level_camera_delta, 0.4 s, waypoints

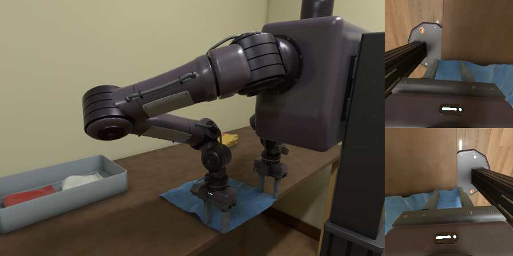R 291 456 847, 1 100 -4, 69 -4 -72, 48. L 80 456 649, 4 100 -1, -69 4 73, 52. Base. Camera 1271, 0 25 97, 100 -2 0

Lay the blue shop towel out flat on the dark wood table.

R501502499499500499499 L502501499499500499503 B500500500
